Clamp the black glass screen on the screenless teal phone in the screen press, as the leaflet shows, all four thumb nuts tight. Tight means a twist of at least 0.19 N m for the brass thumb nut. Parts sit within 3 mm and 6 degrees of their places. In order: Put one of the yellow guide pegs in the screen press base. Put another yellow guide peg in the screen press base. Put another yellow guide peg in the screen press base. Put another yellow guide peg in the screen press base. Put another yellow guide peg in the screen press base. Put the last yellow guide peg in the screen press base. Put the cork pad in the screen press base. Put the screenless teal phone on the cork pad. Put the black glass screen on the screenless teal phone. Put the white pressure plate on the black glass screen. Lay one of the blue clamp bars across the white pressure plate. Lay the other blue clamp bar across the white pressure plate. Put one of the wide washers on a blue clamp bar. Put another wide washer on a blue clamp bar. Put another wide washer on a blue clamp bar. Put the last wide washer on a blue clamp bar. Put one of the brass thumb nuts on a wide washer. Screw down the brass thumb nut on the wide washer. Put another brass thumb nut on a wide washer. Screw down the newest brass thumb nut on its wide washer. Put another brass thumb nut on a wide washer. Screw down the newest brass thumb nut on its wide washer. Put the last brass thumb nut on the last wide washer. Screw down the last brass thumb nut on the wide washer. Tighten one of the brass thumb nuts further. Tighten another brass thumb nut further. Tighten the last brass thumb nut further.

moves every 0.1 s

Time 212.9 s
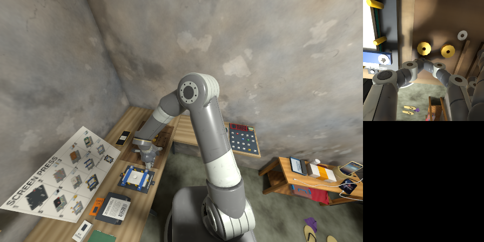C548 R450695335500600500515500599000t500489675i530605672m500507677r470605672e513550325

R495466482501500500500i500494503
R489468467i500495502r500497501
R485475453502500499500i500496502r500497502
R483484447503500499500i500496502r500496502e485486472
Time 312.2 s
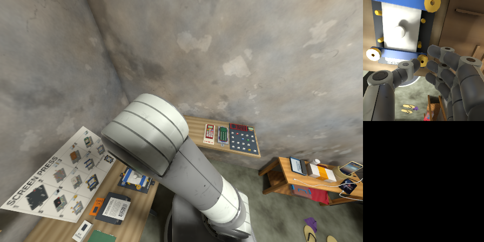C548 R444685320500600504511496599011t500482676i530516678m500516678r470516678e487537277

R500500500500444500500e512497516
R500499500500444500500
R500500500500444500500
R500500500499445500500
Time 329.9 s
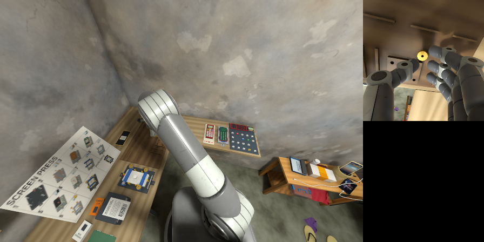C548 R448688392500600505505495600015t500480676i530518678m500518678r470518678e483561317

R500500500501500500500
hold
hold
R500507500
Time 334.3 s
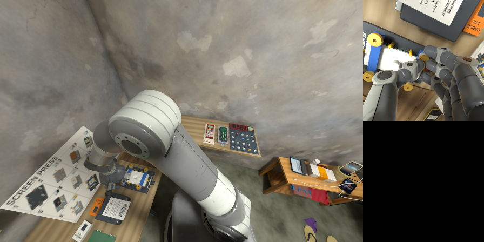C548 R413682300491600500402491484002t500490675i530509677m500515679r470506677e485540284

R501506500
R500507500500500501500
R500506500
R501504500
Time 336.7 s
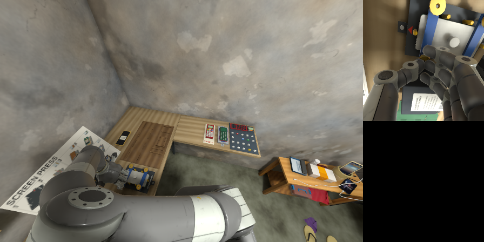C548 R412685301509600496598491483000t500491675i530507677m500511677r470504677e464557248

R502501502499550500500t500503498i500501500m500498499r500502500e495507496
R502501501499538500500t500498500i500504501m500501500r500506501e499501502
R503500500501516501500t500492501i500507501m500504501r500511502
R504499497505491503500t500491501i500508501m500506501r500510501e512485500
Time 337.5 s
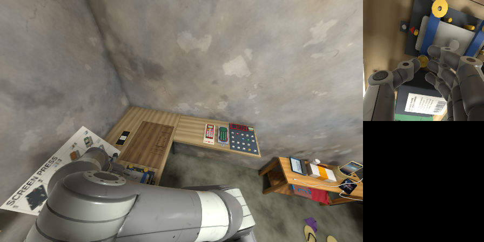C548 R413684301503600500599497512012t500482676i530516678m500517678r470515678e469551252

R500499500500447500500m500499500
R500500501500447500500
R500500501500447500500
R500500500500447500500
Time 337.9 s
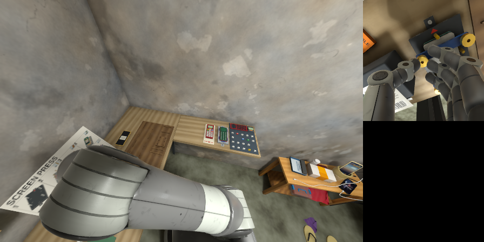C548 R413685301502600503558497581011t500482676i530516678m500516678r470516678e472547261

R500499500500447500500
R500499500500447500500
R500500500500447501500
R500500500500448500500
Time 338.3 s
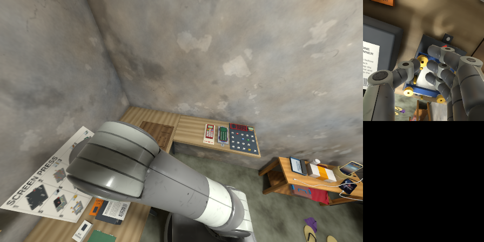C548 R413684301499600504480496598011t500482676i530516678m500516678r470516678e476544270

R500500500500448500500
R500499500500447500500t500501500m500499500
R500500500500447500500t500505500i500495500m500495500r500496500
R500501499500447500500
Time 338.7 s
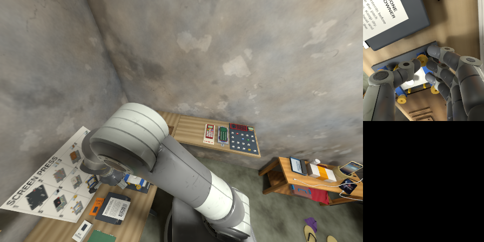C548 R412684301496600502414496551007t500484676i530514678m500514678r470514678e479543279

R500501500500454500500t500505500m500495500r500496500
R500500500499466500500t500505500i500495500m500495500r500496500e503501512
R500501500499486500500t500505500i500495500m500498500r500496500
R500501499500510500500t500500499m500499499r500496500
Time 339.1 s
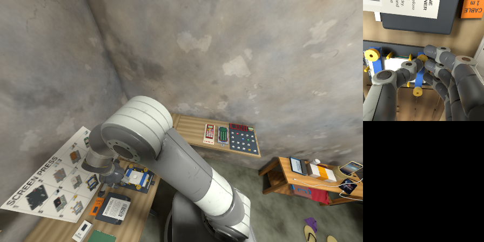C548 R412685301496600500401496516002t500487677i530509678m500512679r470509678e481543284

R500501500500531500500t500503499i500500499m500497499r500501500
R500501500500546500500t500505497i500500499m500495498r500500499
R500501500500552500500t500508497i500499499m500494498r500499499
R500501500500554500500
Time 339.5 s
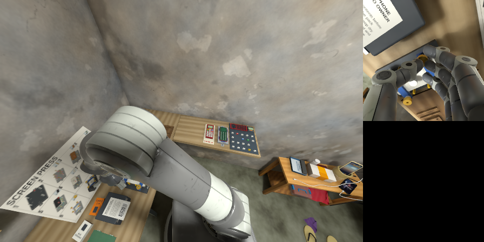C548 R412685301497600503435496576001t500488676i530508677m500512679r470509677e478543277

R500500500500554500500
R500500500500554500500
R500501500500553500500
R500501500500553500500
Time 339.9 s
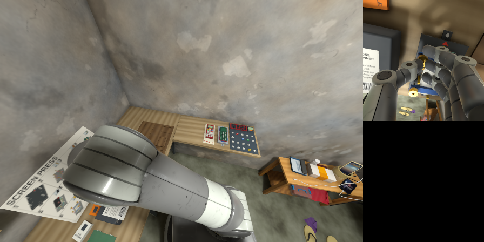C548 R413685301500600503502497600001t500488676i530507677m500512679r470508677e475545269

R500500500500554500500
R500500500500554500500
R500501500500553500500
R500501501500553500500
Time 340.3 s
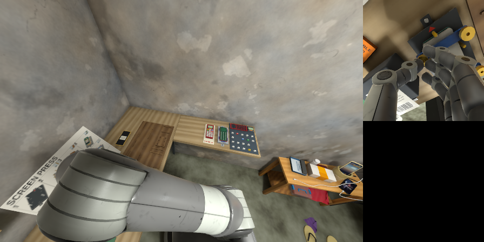C548 R413685301503600502582497558001t500488676i530507677m500513679r470508677e471548260

R501501500500553500500e491510478
R501501500500553500500
R501501500500553500500
R501501500500553500500
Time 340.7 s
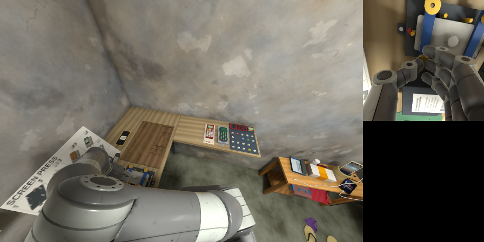C548 R413685300503600499598497479001t500488676i530507677m500513679r470508677e468552251

R501501500500546499500t500505498i500501500m500494498r500501500
R501500500500535499500t500500499i500504501m500498499r500504501
R501500500501513500500t500495500i500508501m500502499r500507501
R501499500501489500500t500493500i500508501m500503499r500507501
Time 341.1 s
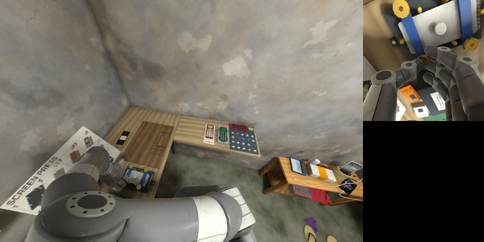C548 R413685300502600498582497442002t500488675i530510678m500513679r470511677e466555246

R501499500500469500500m500504499
R500499501500455500500
R500500501500449500500m500501500
R500499500500447500500
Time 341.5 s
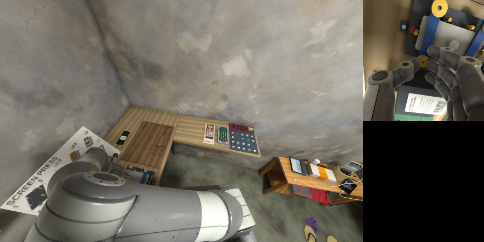C548 R413685301503600500599497511011t500482676i530516678m500516678r470516678e468551252

R500499500500447500500
R500499500500447500500
R500500500500447500500
R500500501500447500500
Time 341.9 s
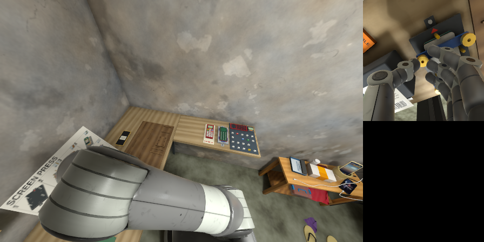C548 R413685301502600503559496581011t500481676i530516678m500516678r470516678e472547261

R500500501500447500500
R500500500500447500500
R500499499500447500500
R500499500500447500500
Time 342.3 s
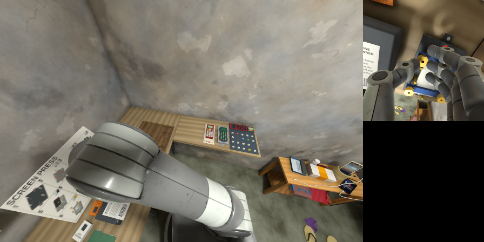C548 R413684301499600504480496598011t500481676i530516678m500516678r470516678e476544269

R500500500500447500500
R500500500499447500500t500501500i500499500r500499500
R500500500499447500500t500505500i500495500m500495500r500495500
R500501500500448500500
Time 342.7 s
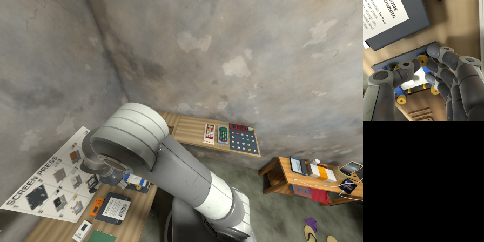C548 R412685301497600502414496551007t500483676i530513678m500514678r470513678e479543279

R500501500500455500500t500505500i500495500r500495500e505500515
R500501500500465500500t500505500i500495500m500495500r500495500
R500501499500479500500t500505500i500495500m500500499r500495500
R500500500500492500500t500501499i500500499m500499499r500500499
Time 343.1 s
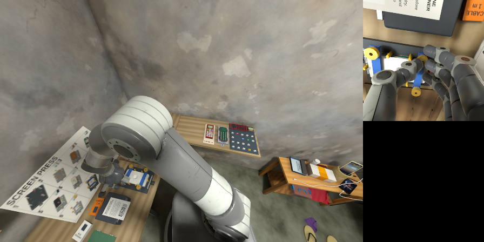C548 R412685300496600501400496508003t500487676i530508678m500513679r470508678e480543285

Rt500504498i500500499m500497498r500500499
R500501501t500506497i500499499m500495499r500499499
Ri500498499m500495498r500498499
R500500501500507500500t500507497
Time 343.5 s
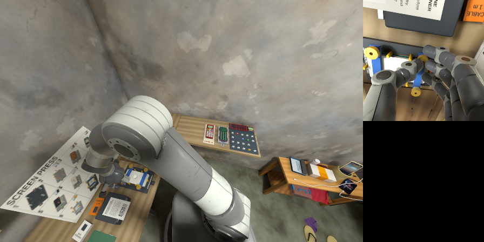C548 R412685300496600501401496510003t500487676i530507677m500513679r470507677e481543285

R500500501500518500500
R500500501500532500500
R500500500500545500500m500494498
R500500500500551501500
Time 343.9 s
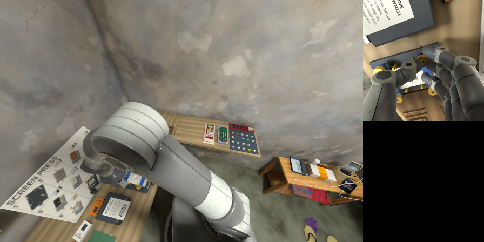C548 R413685301497600502421497561003t500487676i530507677m500514678r470507677e479543280

R500500500500552501500
R500500500500552500500
R500500500500552500500
R500500501500552500500
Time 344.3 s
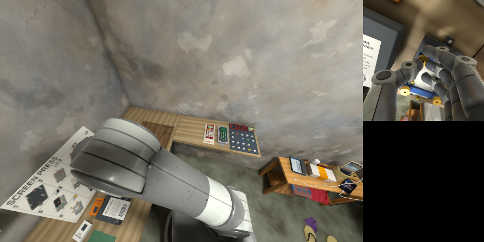C548 R413685301499600503489497599003t500487676i530507677m500514679r470507677e476544271

R500500501500552500500
R500501500500552500500e490507477
R500500500500552500500
R500500500500552500500
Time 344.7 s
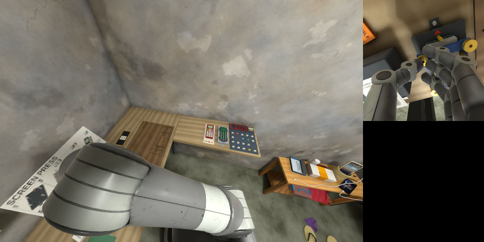C548 R413685301502600502565497576003t500488675i530507677m500514679r470507677e472547262

R501501500500552500500
R501501500500552499500
R501501500500552499500
R501501500500552500500
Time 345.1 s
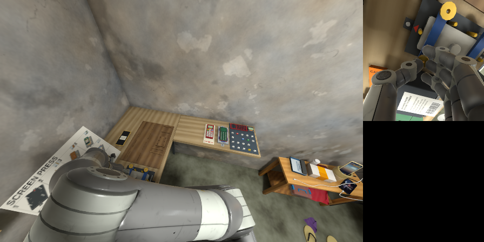C548 R413685301503600500600497505003t500488675i530507677m500514679r470507677e469551254

R501501500500552500500
R501501500500545500500t500505498i500501500m500495498r500501500
R501500500500534499500t500500499i500504501m500498499r500505501
R501500500500514499500t500495500i500508501m500501499r500508501
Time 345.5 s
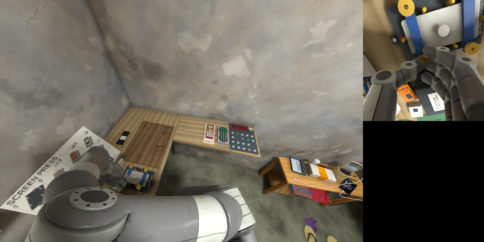C548 R413685300502600498586497449003t500488675i530508677m500514679r470508677e466555247

R501499500501489500500t500494500i500508501m500502499r500508501
R500498500500469500500t500494501i500506501m500503500
R500499500500455500500t500497501
R500500501500447500500m500501500
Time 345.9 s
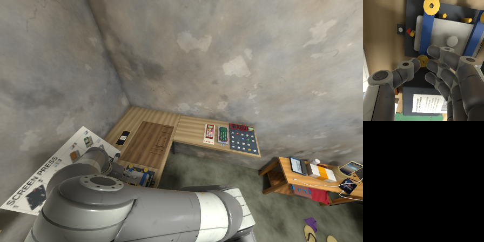C548 R413685300503600500600497498011t500482676i530516678m500516678r470516678e468552251

R500500500500446500500
R500499500500447500500
R500500500500447500500
R500500500500447500500
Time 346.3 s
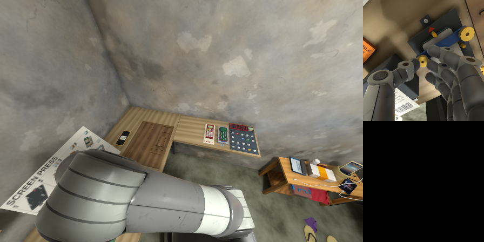C548 R413685301502600503568496573011t500482676i530516678m500516678r470516678e471548260

R500500500500447500500
R500499500500447501500
R500499500500447500500
R500499500500446500500
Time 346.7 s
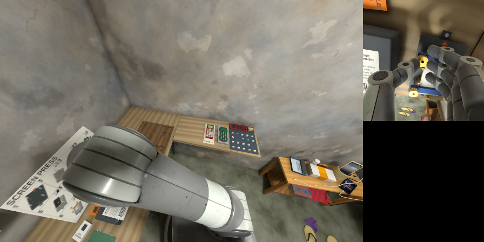C548 R412685301500600504492496600011t500482676i530516678m500516678r470516678e475545268

R500500500500446500500
R501500500500447500500e507497518
R500500500500447500500t500502500i500499500
R500500500500447500500t500506500i500495500m500495500r500496500
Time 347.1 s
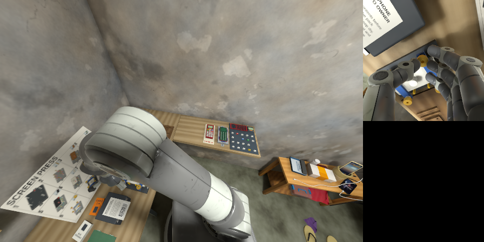C548 R412685301497600503421496561010t500482676i530515678m500516678r470516678e478543277

R500500500500447500500
R500501500499454500500t500506500i500495500r500496500
R500501500499466500500t500506500i500495500m500495500r500496500
R500501500500486500500i500495500m500500499r500496500
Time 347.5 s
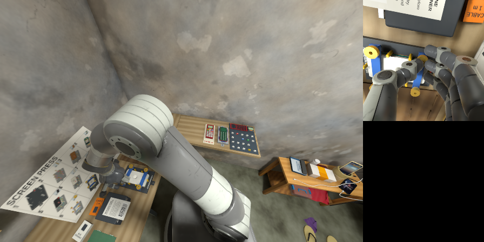C548 R412685300496600500400496507001t500488676i530510678m500512678r470511678e481544286

R500501500500510500500t500501500m500500499r500496501
R500501501500531500500t500503498i500499499m500497499r500501500
R499501500500546500500t500506497i500499499m500495499r500500499
R500501500500554500500t500509496i500498498m500494498r500499498
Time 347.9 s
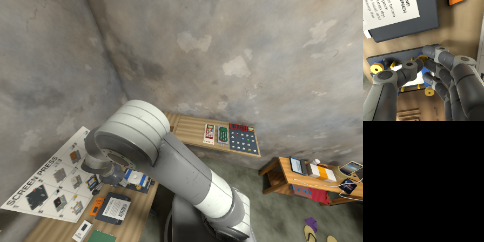C548 R413685301497600502415496553001t500488676i530507677m500513679r470509678e479543281

R500501500500555500500i500498499
R500501501500555500500e490503475
R500501501500555500500m500493498r500499500
R500501501500554500500
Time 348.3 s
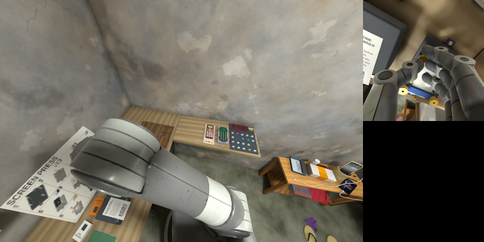C548 R413685301499600503483497599001t500489676i530505676m500513679r470508677e476544271

R500501501500554500500
R500501501501554500500
R501501501501554500500
R501501501500554500500
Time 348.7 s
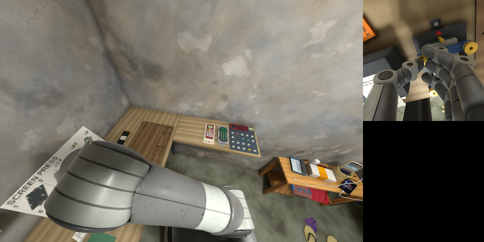C548 R413685301501600502561497579001t500489676i530505676m500513679r470507677e473547263

R501501501500555500500
R501501501500555499500
R501501500500554499500
R501501500500554500500
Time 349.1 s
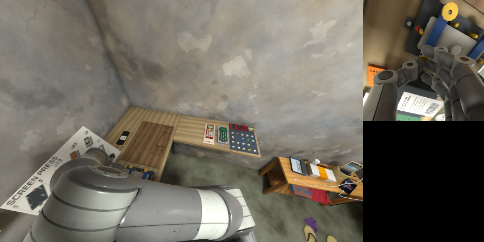C548 R413685300503600500600497507001t500489676i530505676m500513679r470507677e469550255

R502501500500554500500
R501501500500547500500t500506497i500501500m500494498r500501500
R501501499500536499500t500500498i500506501m500498498r500504501
R501500499500514499500t500494499i500510501m500502499r500508501
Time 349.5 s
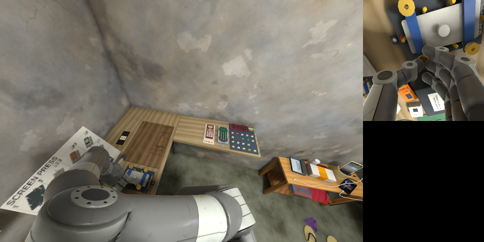C548 R413685300502600498586497450001t500489676i530506677m500513679r470508677e466555248

R501499500501490500500t500493500i500510501m500503499
R501498500501470500500t500493501r500505501
R501499501500455500500t500496501i500503501
R500500500500448500500
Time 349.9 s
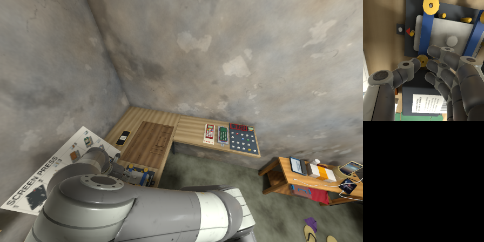C548 R413685301503600500600497498011t500482676i530516678m500516678r470515678e468552251

R499500501500446500500
R500499500500446500500e507492516
R500499500500447500500
R500500500500447500500
